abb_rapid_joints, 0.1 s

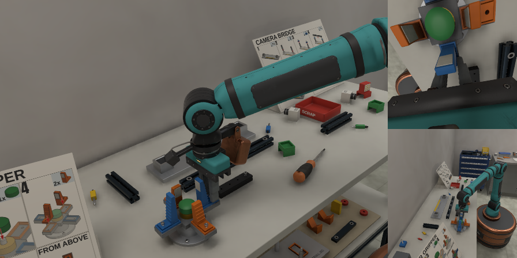R joints -55 9 98 0 73 143, 453 555 73, 0 0 -100, 100 3 0, 20. Camera -116 944 620, 75 -47 -47, -57 -81 -9
MoveAbsJ [-54.8,9.2,98.1,-0.1,72.6,143.1], vmax, fine, tool0;
g_MoveTo 20.0;

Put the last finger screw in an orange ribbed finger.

MoveAbsJ [-54.7,9.1,98.1,-0.1,72.7,143.0], vmax, fine, tool0;
